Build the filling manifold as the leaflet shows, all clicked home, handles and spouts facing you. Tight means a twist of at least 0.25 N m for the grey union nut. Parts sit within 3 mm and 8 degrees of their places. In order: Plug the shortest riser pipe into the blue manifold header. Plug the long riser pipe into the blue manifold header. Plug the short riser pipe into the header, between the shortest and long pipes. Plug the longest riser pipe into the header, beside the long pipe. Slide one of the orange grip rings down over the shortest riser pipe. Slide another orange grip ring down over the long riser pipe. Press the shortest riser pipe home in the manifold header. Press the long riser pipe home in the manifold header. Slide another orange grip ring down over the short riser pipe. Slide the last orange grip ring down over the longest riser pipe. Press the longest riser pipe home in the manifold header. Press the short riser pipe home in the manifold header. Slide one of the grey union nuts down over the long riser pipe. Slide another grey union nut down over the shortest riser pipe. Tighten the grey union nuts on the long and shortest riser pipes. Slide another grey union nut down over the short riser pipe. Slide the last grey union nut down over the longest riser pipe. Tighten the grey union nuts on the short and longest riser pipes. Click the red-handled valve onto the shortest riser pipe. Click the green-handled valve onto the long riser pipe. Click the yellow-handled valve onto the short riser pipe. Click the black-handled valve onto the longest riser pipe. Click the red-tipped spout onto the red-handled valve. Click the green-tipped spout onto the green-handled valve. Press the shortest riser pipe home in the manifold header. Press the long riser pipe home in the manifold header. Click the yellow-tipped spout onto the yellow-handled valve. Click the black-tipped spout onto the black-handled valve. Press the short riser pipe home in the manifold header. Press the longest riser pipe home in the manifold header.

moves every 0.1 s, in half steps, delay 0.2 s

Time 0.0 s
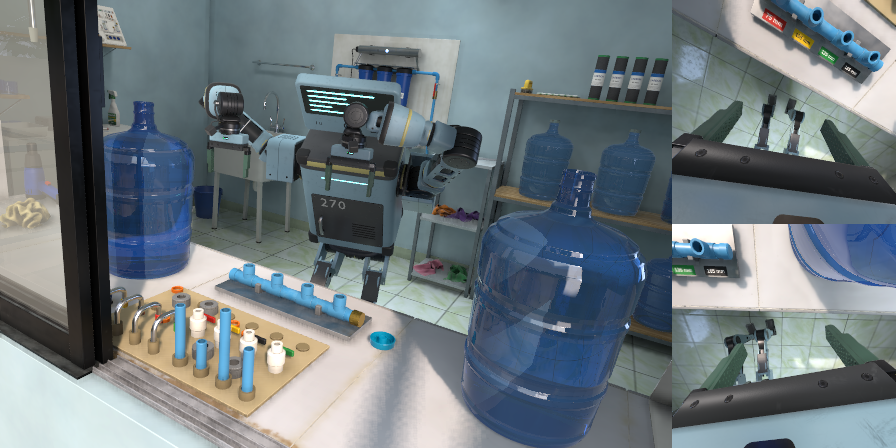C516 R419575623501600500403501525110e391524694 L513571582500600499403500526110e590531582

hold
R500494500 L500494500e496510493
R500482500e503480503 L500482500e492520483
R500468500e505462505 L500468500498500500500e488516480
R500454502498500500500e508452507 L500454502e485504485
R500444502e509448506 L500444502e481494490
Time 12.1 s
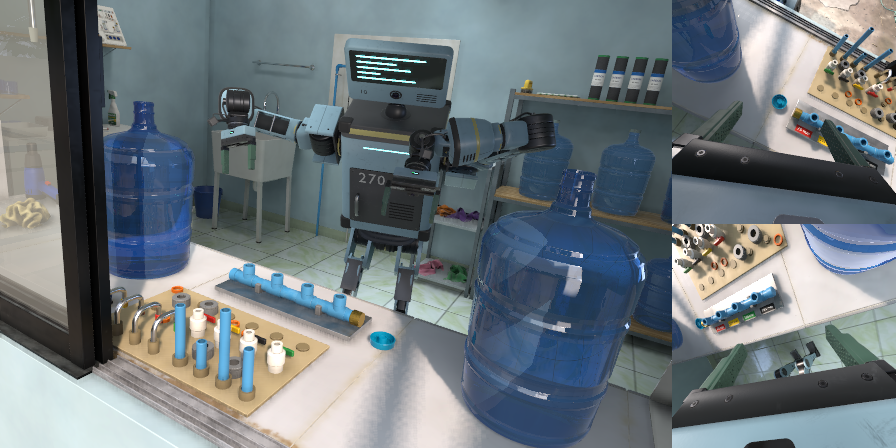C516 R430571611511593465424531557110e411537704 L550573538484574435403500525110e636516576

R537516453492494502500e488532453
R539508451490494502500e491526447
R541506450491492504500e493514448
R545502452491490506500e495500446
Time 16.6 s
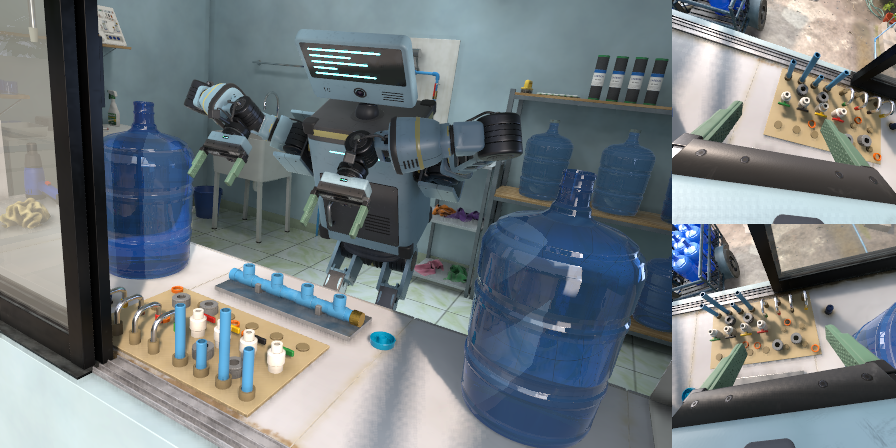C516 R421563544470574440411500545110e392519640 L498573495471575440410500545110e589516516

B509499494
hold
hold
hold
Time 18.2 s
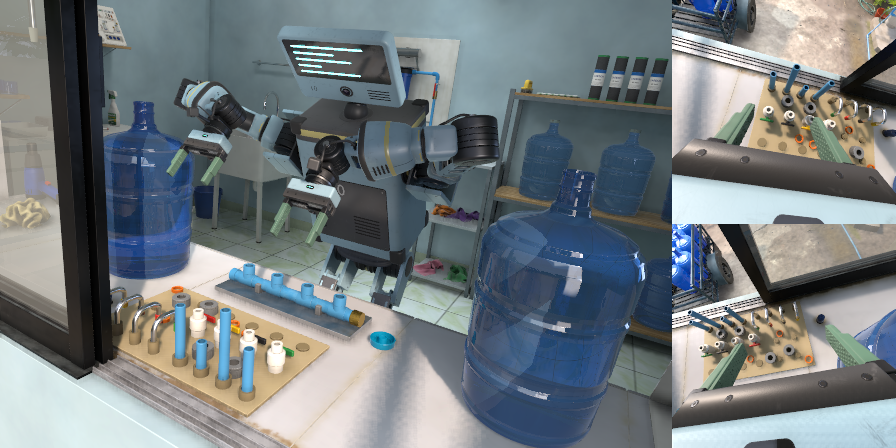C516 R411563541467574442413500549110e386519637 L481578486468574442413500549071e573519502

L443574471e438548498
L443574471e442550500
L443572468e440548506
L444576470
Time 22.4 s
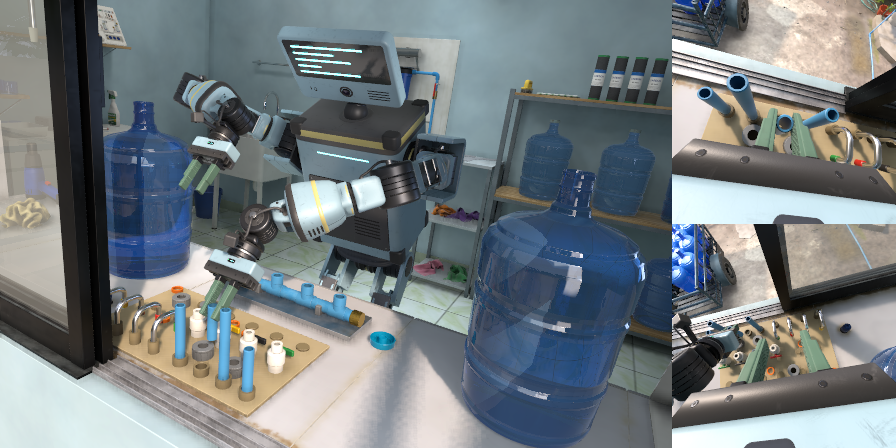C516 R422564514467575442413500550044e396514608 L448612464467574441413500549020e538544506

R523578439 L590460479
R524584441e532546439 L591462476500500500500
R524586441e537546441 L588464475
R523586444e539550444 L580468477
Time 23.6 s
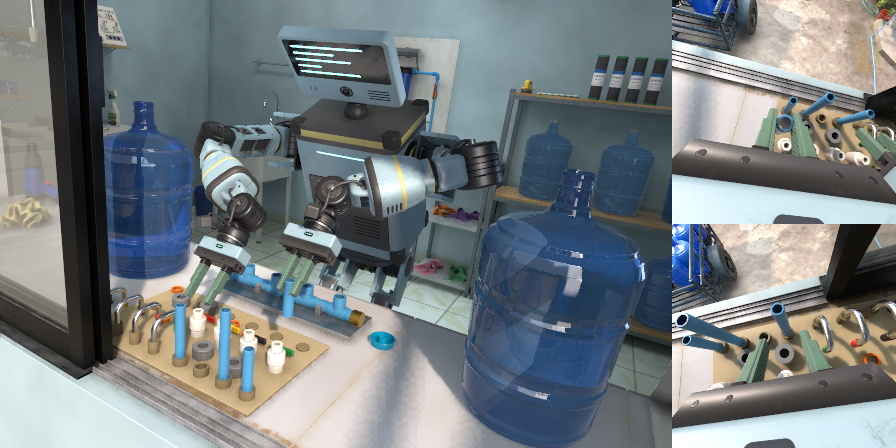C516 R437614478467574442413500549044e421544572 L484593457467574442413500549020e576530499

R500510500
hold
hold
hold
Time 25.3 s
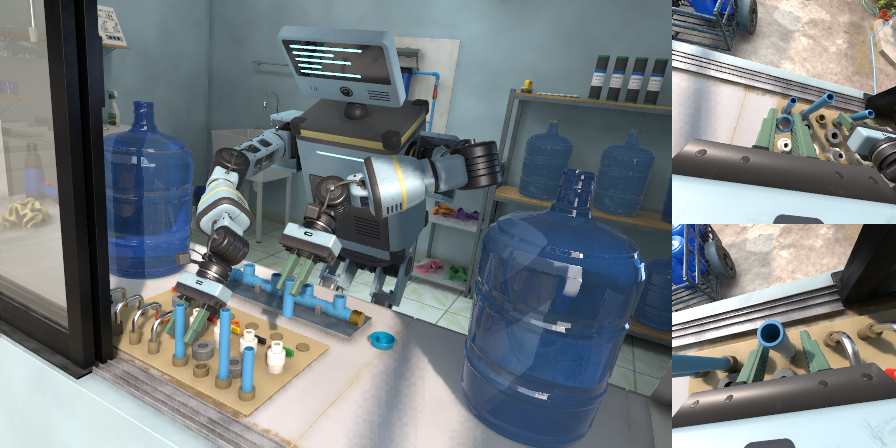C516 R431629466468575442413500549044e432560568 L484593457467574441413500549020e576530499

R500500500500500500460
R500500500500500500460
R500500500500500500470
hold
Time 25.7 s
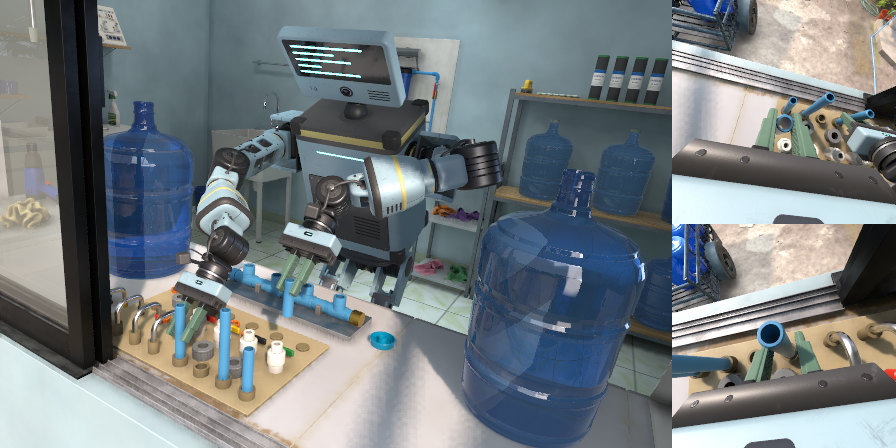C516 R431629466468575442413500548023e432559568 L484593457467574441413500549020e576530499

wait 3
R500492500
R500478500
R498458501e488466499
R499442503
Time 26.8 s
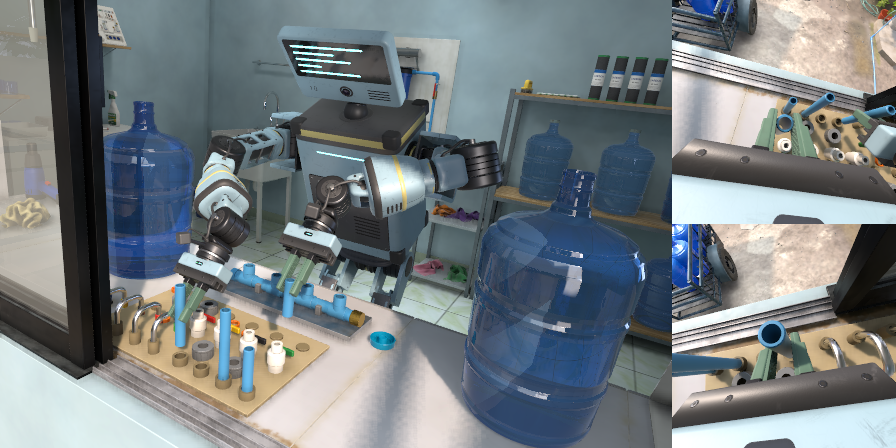C516 R430616467468575442413500549020e427550569 L484593457467574442413500549020e576530499

R481404543
R482404545500500500500
R482404545e466436540
R481402543e470436542
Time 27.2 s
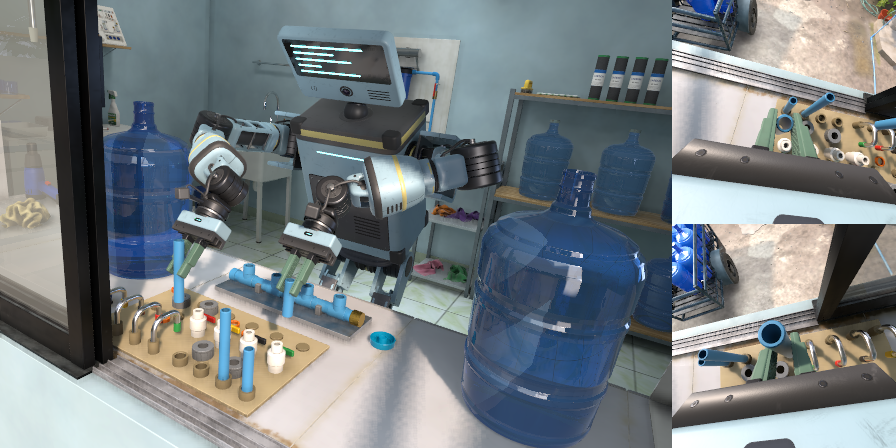C516 R427595475468575442413500549020e416535576 L484593457467574442413500549020e576530499

R481404543e475442544
R482406545
R483406542500502500500
R484418539
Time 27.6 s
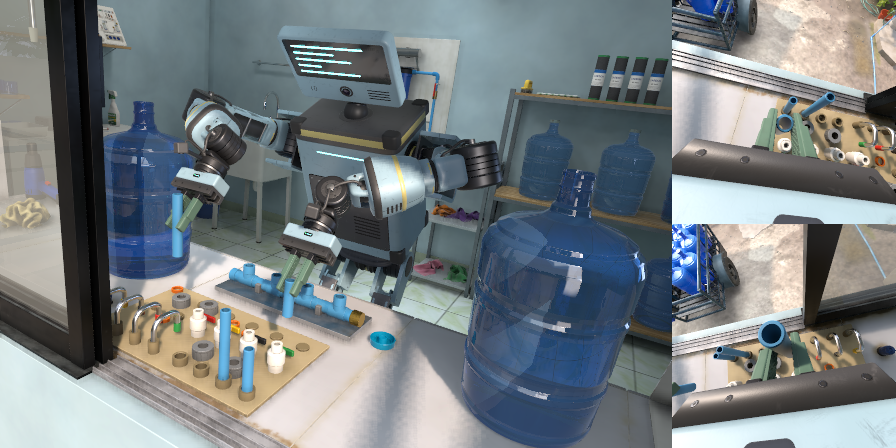C516 R423574484468574442413500549020e409522586 L484593457467574442413500549020e576530499

R488436529
R493460517
R495480507
hold
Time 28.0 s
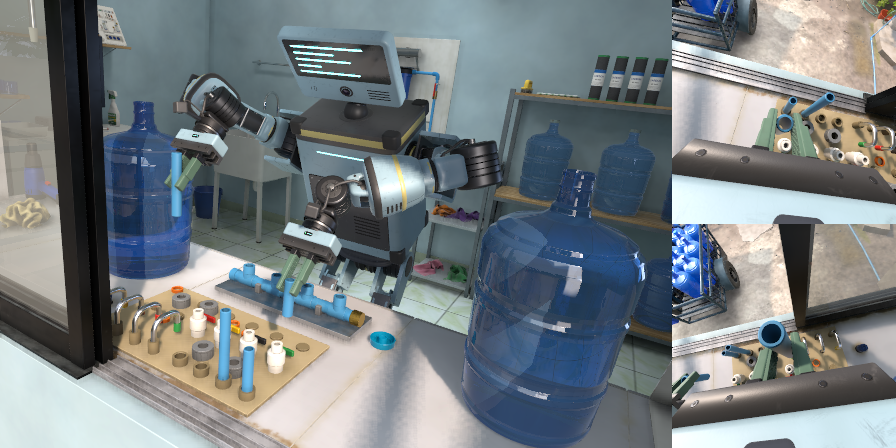C516 R419556493467574442413500549020e405514595 L484593457467574441413500549020e576530499

R500500500
hold
B499500500
B493501500
B482503500
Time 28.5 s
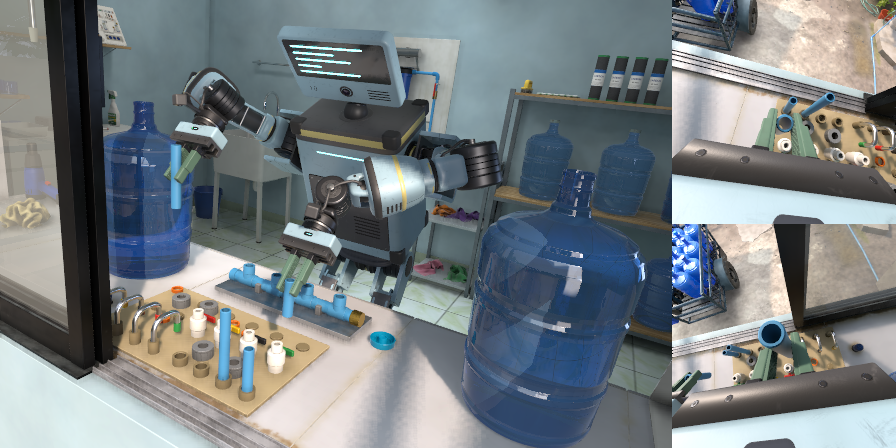C516 R419553494467574442413500549020e405513596 L484593457467574441413500549020e576530499

B470506500
B459508500
B450509500
B443510500
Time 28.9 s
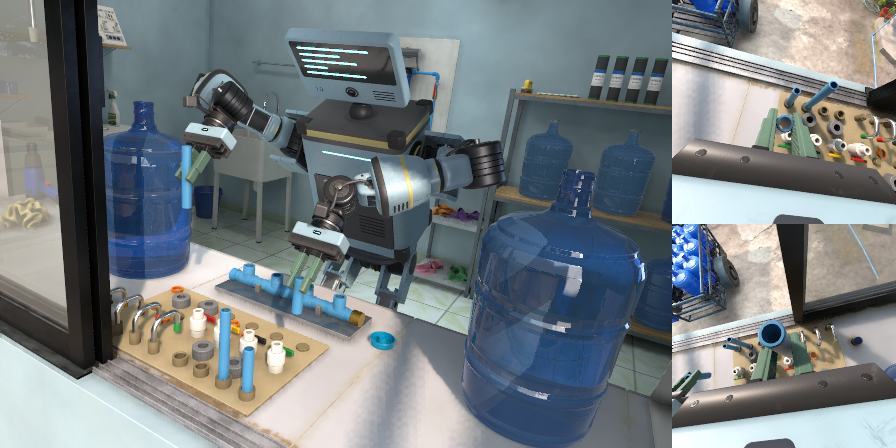C516 R425554501467575442413500549020e409513602 L490594464467574442413500549020e581530505

B440510500
B439510500
B442510500
B447510500
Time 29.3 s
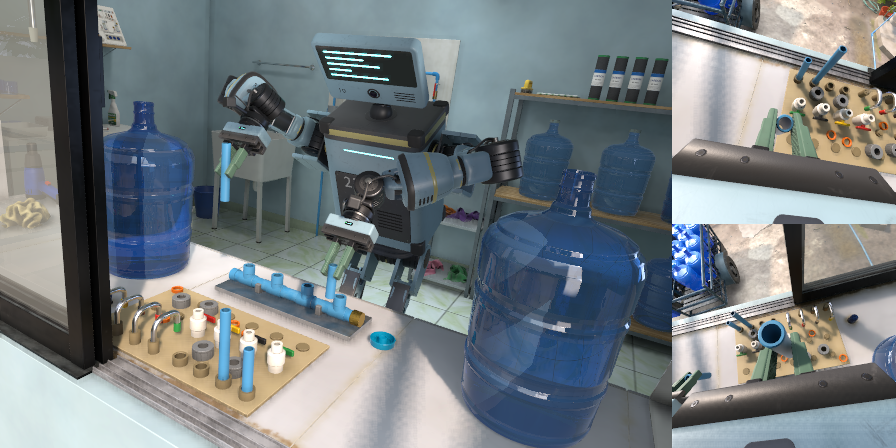C516 R441553521467574442413500549020e425513621 L507593485467574442413500549020e597530524

B454508500
B463506500
B474505500
B486503500
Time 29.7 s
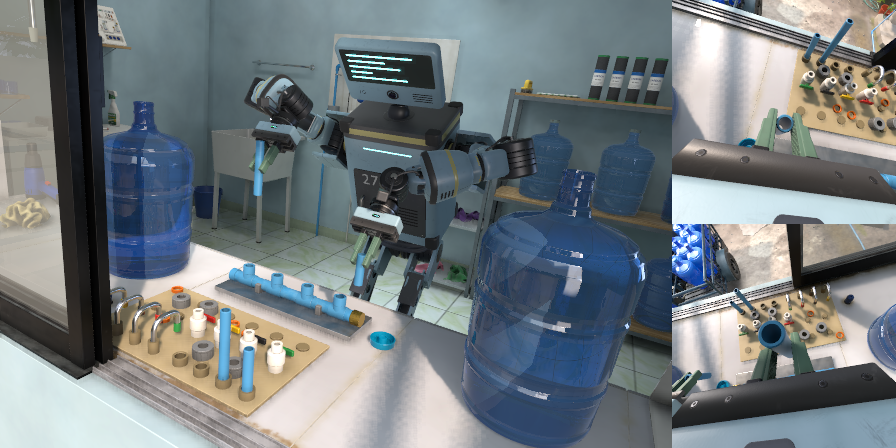C516 R457553539467574442413500549020e440513640 L522593503467574441413500549020e612530543

hold
hold
hold
hold
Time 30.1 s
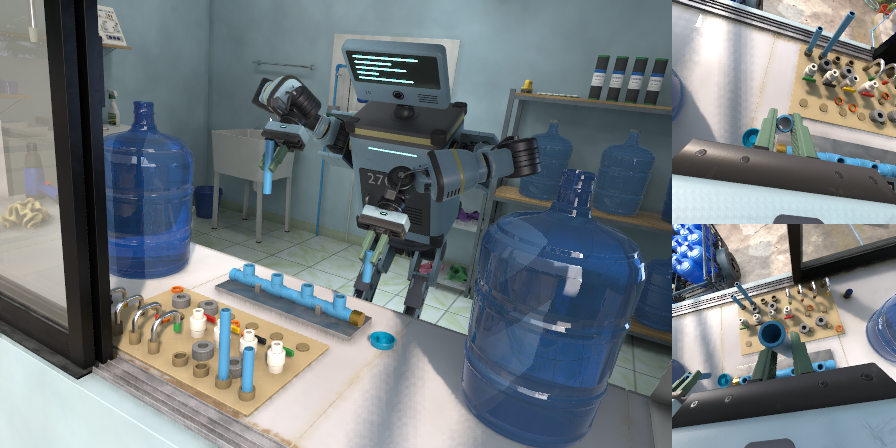C516 R460553543467574442413500549020e445513646 L525593507467574441413500549020e617530549

hold
hold
hold
hold
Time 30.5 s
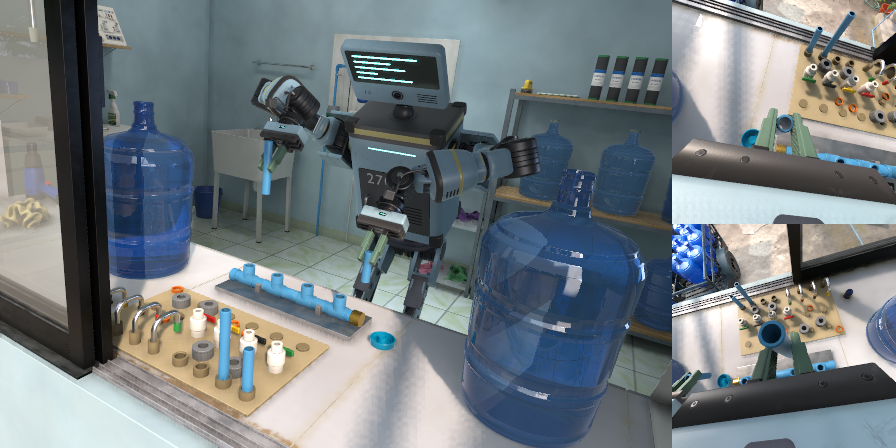C516 R460553543467574442413500549020e445513645 L525593507467574441413500549020e617530549

hold
hold
R504512503 L496504511
R507528505 L489510523
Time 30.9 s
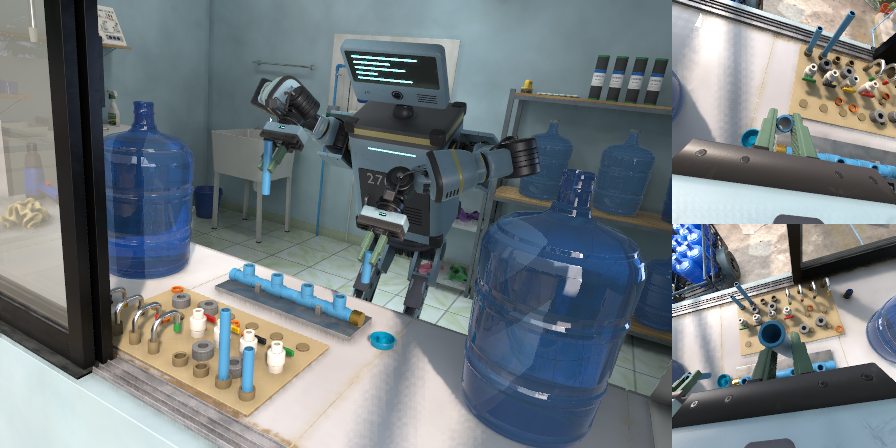C516 R460553543467574442413500549020e445513646 L525593507467574441413500549020e617530549

R510550511 L479518542
R514568515 L472522559
R519582520e490526498 L468528570e462506501
R522586520e493526495 L468528570
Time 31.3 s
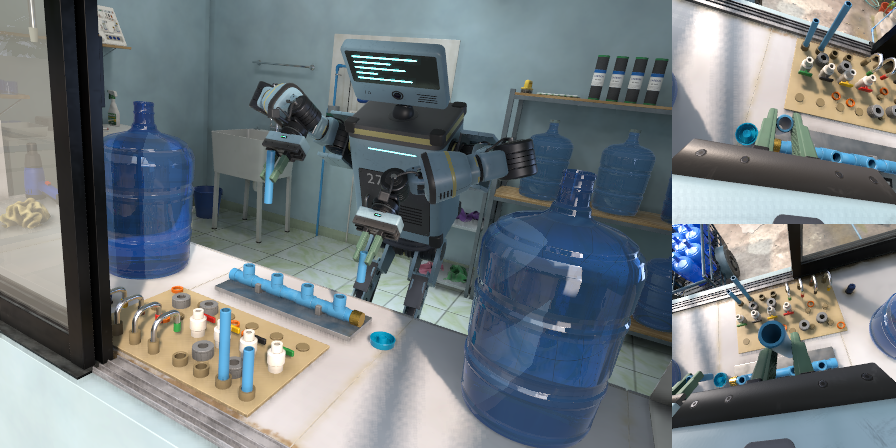C516 R462561545467574442413500549020e444515645 L522596514467574442413500549020e615531549

R523590520e493536490 L475528557
R523590520e494540488 L482528540
R522586518e498536487 L490522521
R521584519e500538487 L496514506
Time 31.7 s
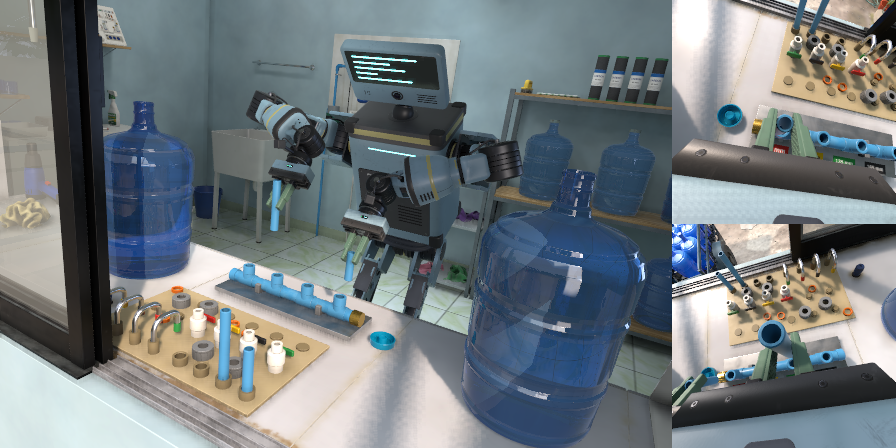C516 R466581550467575442413500549020e442522644 L516602527467574441413500549020e606533549

R516572514e502536486 L500506500
R512554510
R505542506
R502522504
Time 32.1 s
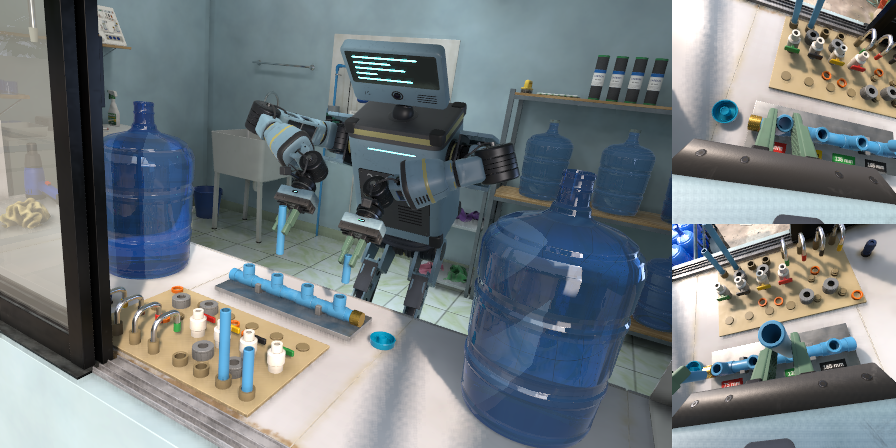C516 R471598553467575442413500549020e442530641 L515605529467574441413500549020e604535549

R500506500
hold
R500500500
hold
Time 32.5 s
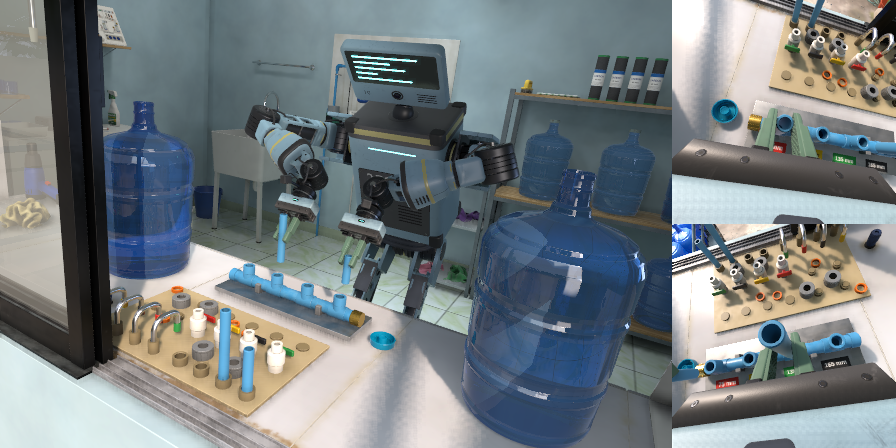C516 R471602554467575442413500549020e442534640 L515605529467574441413500549020e604535549

hold
R498508496498500501500 L496506496
R495520494 L491514491502500499500
R493532490 L490518489
R495536489 L490518489
R496536493e506518490 L493518495
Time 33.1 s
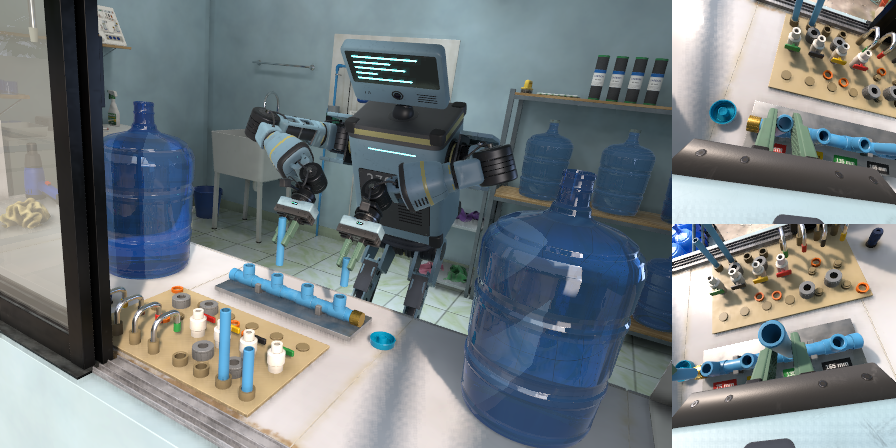C516 R470605553467574442413500549020e442535640 L513607528467575442413500549020e603536549

R499532498 L497520499
R500524500 L500524500499500498500
R500520500501500502500 L501528497
L499524498
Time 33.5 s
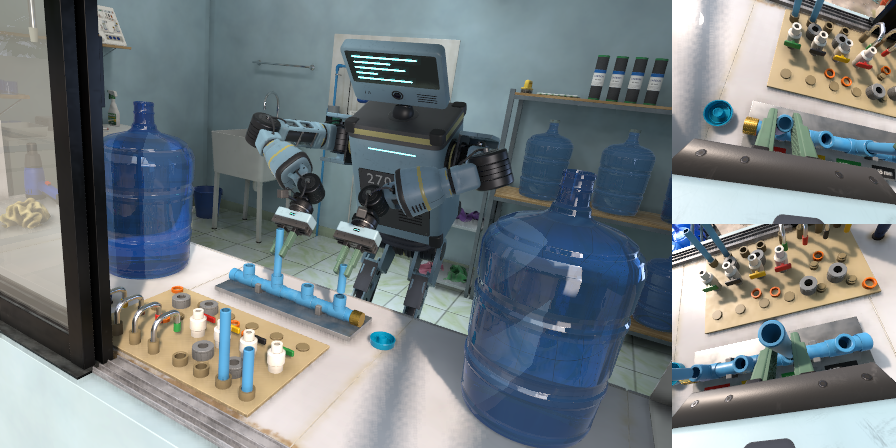C516 R470612552467574442413500549020e443540638 L512611527467575442413500549020e601539549

L500516500
L502514499
hold
hold
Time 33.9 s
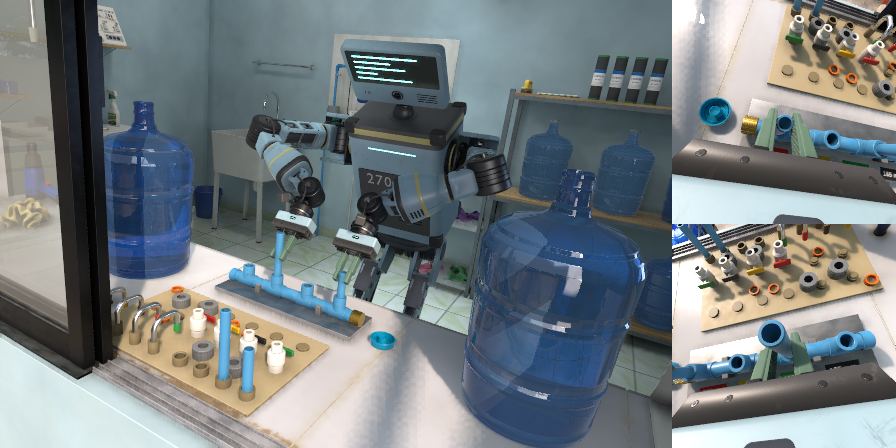C516 R470615552467574442413499549020e443541638 L512616527467574442413500549020e600542549

R497510499 L500512500
R499522498 L500522500
R499524498500500500500 L500522500e494506501
R497516499 L502514499502500499500
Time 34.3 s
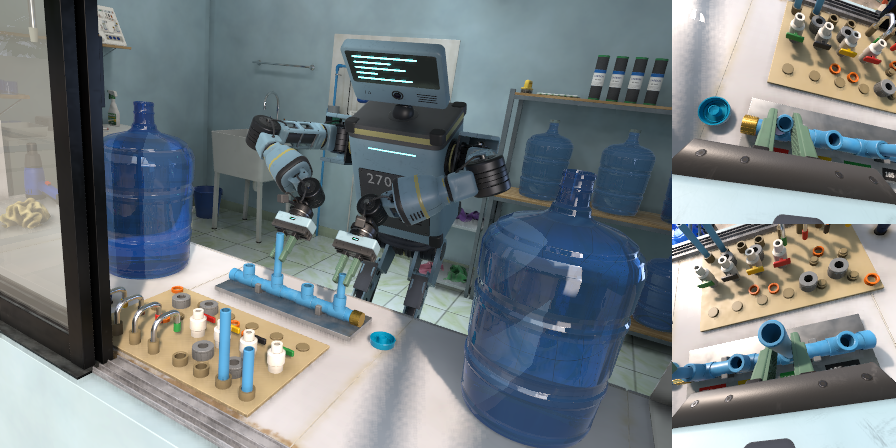C516 R470616552467574442413500549020e443542638 L512618527467574442413500549020e600543549

R497520499502500499500 L502516499504500498500
R497522499 L502520499
R497526499504500498500 L502522499
R497526499 L502522499
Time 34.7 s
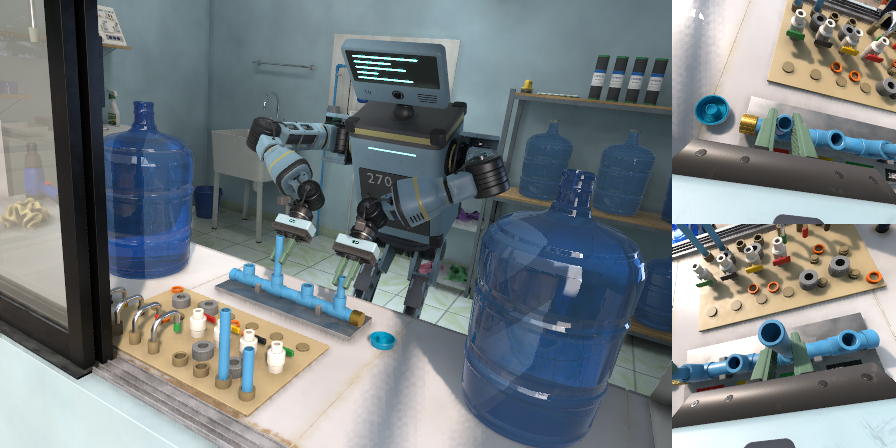C516 R470617552467574442413500549020e443543637 L512619527467574442413500549020e600544549

L504522498504500498500
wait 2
R497518499 L504516498
R497512499502500499500 L502508499502500499500
R497508499500500500500e500496500 L502504499
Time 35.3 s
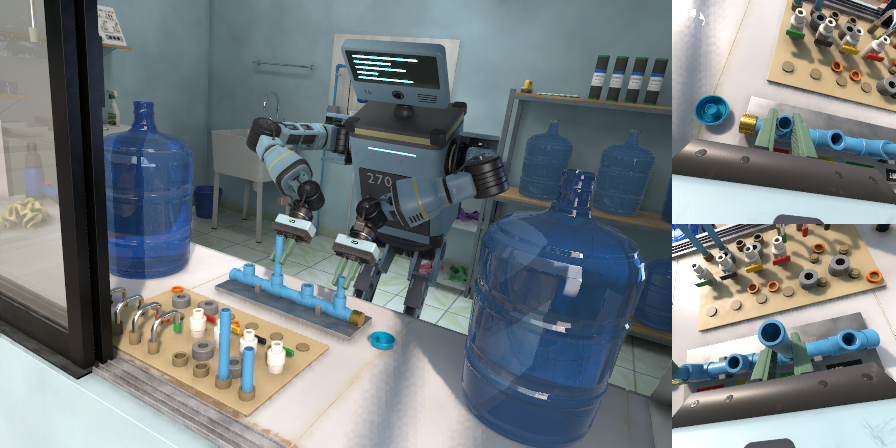C516 R470617552467574442413500549020e443544637 L512619527467574442413500549020e599544549

R499506498500500500524 L502502499502500499524
hold
R499504498
L500498500
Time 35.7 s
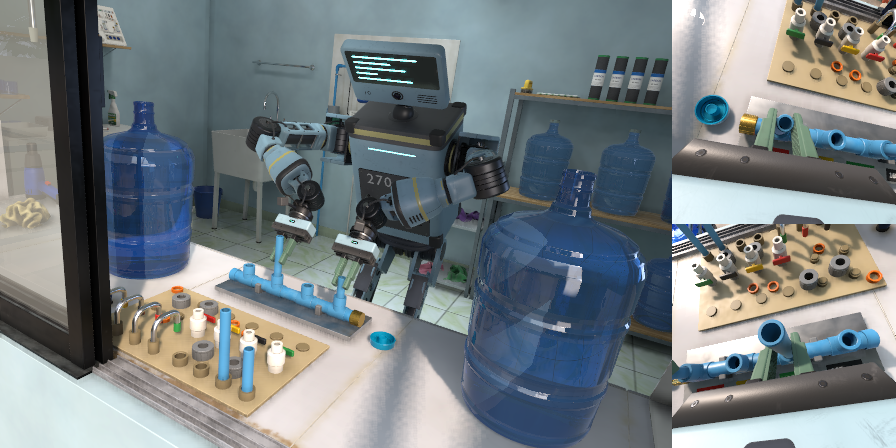C516 R470617552467574442413500549023e443543637 L512619527468575442413501549028e599544549

R502500504 L501498502
R505498509 L505496509
R508494516 L509492518
R517486529 L517484529
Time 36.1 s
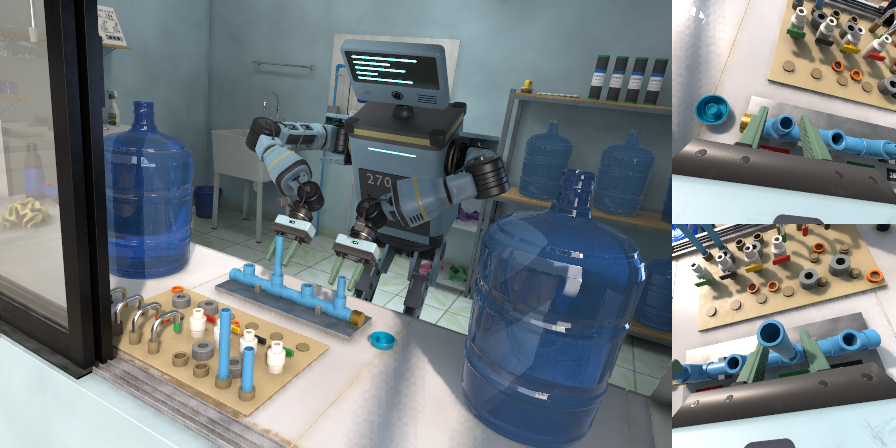C516 R470618552467574442413500549044e443543637 L512619527468575442413500549044e600544549

R523480542 L523474540e515478499
R522466543 L523452540e518464500
R515450535 L520432535e519456502
R502432517e492454520 L514418515500500500500e521450503
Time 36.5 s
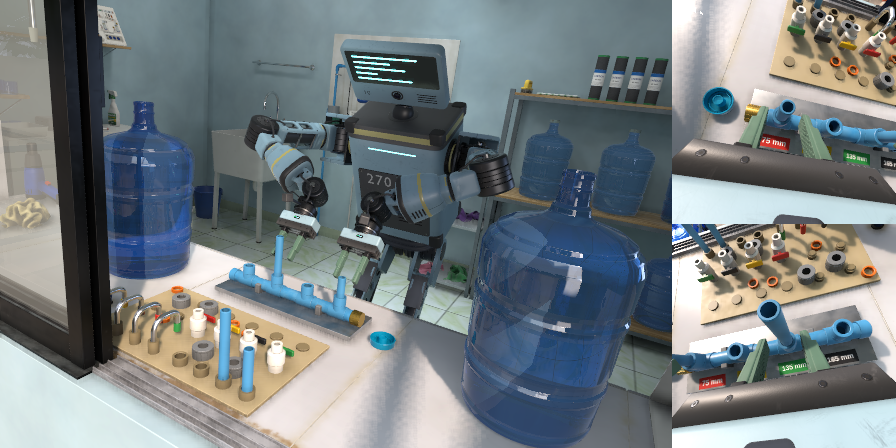C516 R473615558467574442413500549044e441541640 L516615533468575442413500549044e603541549

R488414499e493444522 L509408491e526446507
R478404488e495442525 L503408470e526450507
R477402485e497448524 L500420455e523460506
R476404483e500452522 L498440461e518474504
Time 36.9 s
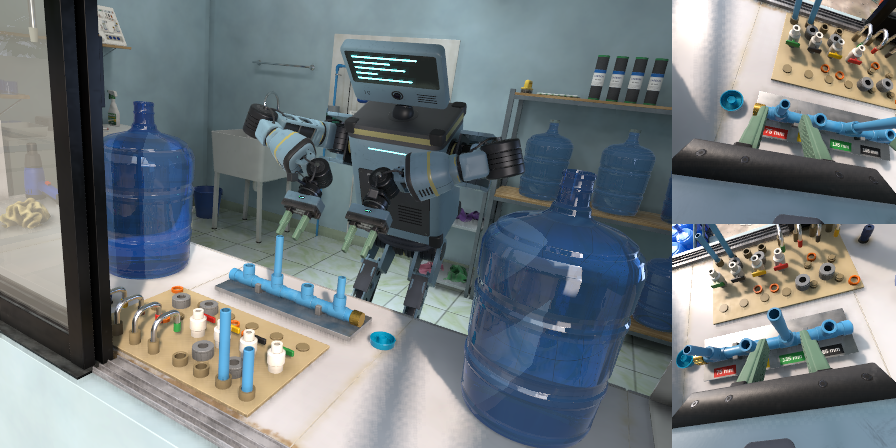C516 R474599562467574441413500549044e439531644 L519597536467575442413500549044e608530549

R478412482e501458520 L500462473e509482504
R484436486e502472513 L500484487
R489458492
R494480496
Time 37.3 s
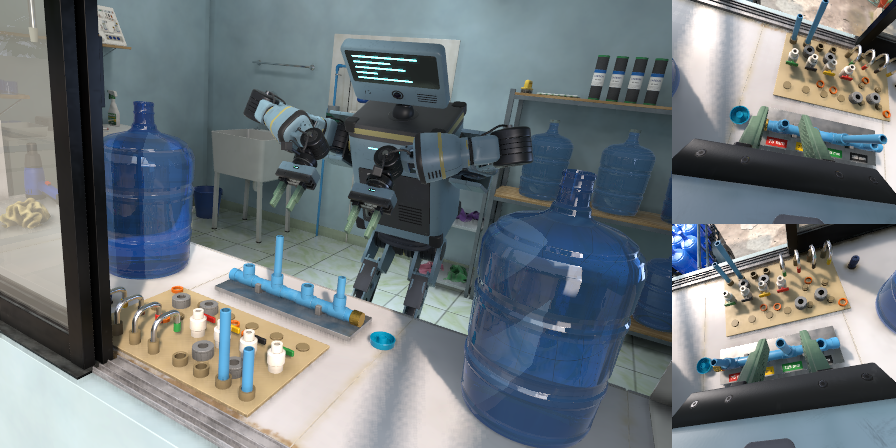C516 R469579559467574442413500549044e439521649 L519584528468575442413500549044e612524551

L500502500
hold
hold
B503499501
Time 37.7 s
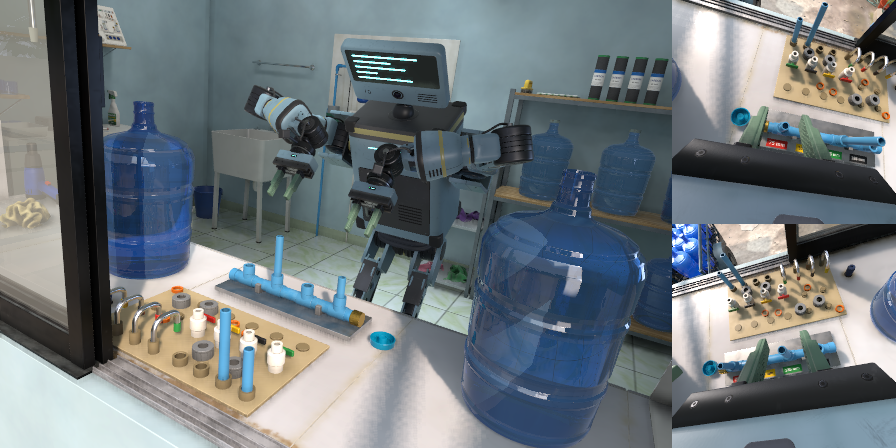C516 R467573557467574442413500549044e439518650 L519583528468575442413500549044e612523551

B512498504
B524496508
L495504494500500500500 B536494512
B546492515
B554491518
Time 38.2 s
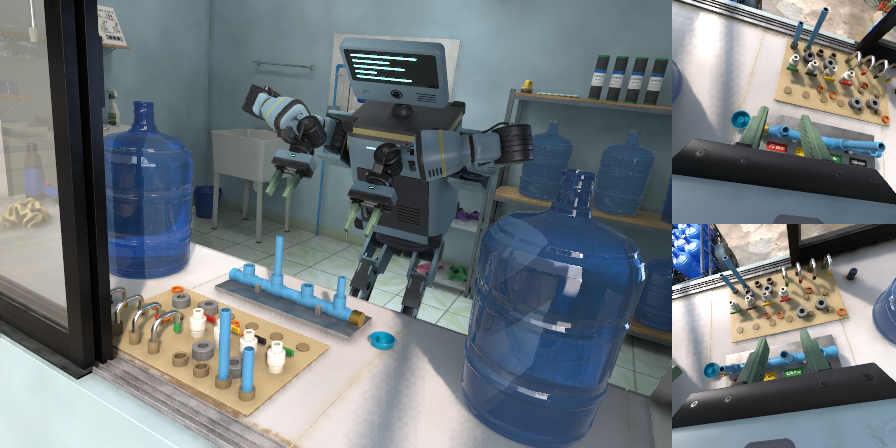C516 R466572553467574441412500548044e436518644 L518582524468575441412500548044e610523547

L499502498 B559491520
B561490521
B560490520
B557491519
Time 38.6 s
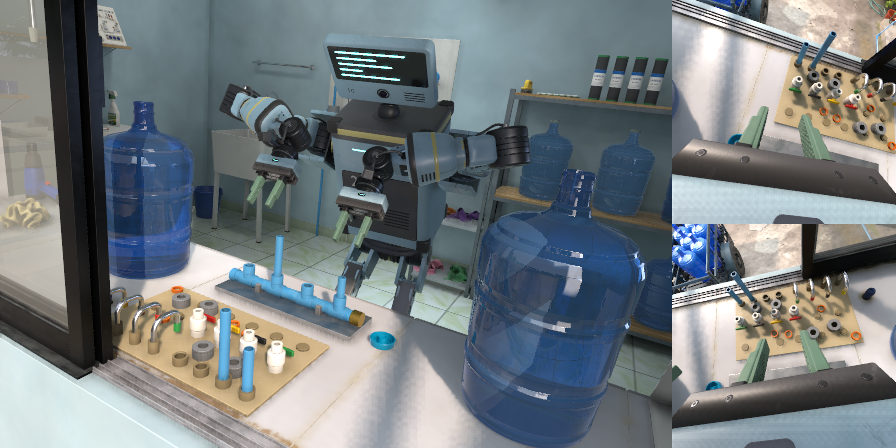C516 R458573529471574439410500543044e424518619 L511582503471574440410500543044e603523531

B551492517
B542493515
B532494511
B521496507
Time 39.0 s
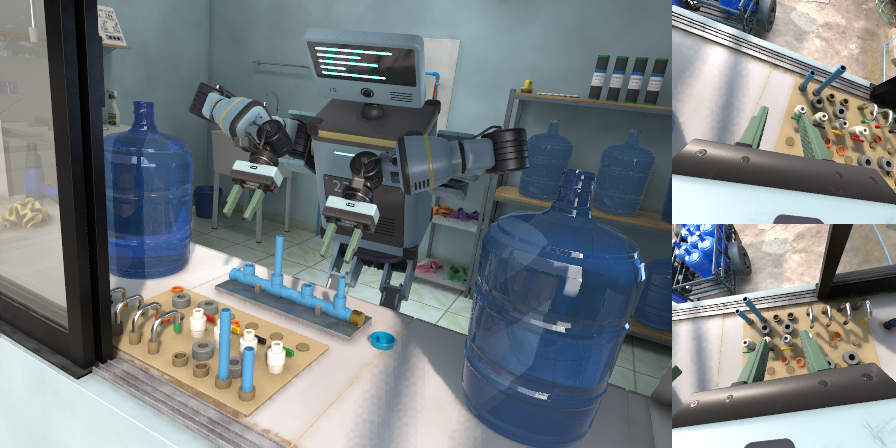C516 R450573501474574438408500538044e411519590 L506583478475575438407500538044e595523513

hold
hold
hold
hold
